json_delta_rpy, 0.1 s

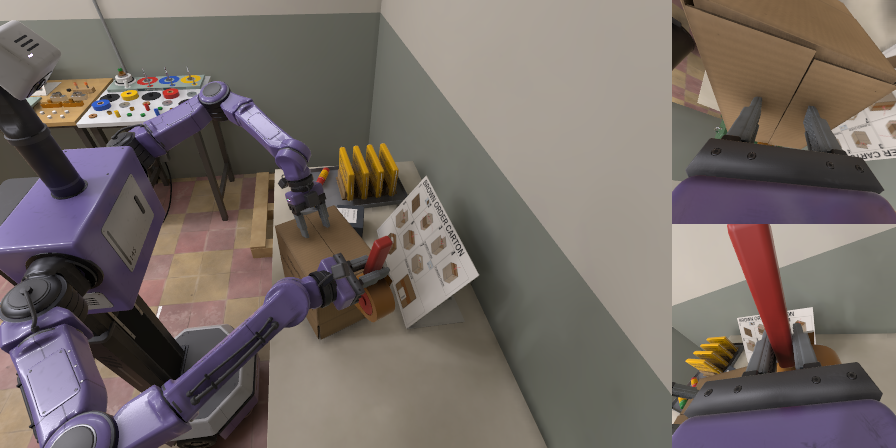R 694 -206 401, 90 41 -18, 38 -91 -18, 26. L 574 30 286, 21 -37 -90, 87 49 1, 60. Base. Camera 552 -606 961, 9 69 -72, 99 -12 1

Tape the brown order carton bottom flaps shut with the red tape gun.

{"right": {"position": {"x": -0.1, "y": 0.2, "z": 8.5}, "grip": 0.00}}
